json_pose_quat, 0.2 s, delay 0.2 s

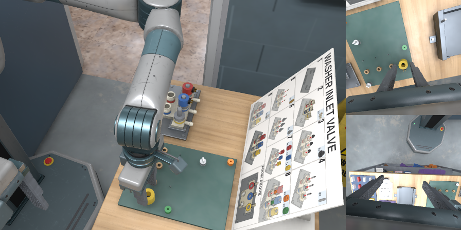R 475 -278 238, 0 0 -100, 0 100 0, 128. L 593 -41 52, 0 1 -100, 1 -100 -1, 44. Camera 777 -346 776, -23 59 -78, 93 36 0
{"right": {"position": [0.475, -0.278, 0.238], "rotation": [0.001, 0.000, -1.000, 0.000], "gripper": 0.128}, "left": {"position": [0.593, -0.041, 0.052], "rotation": [0.005, -1.000, -0.006, 0.001], "gripper": 0.044}}

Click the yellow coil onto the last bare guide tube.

{"left": {"position": [0.594, -0.040, 0.043], "rotation": [0.002, -1.000, -0.019, 0.000]}}
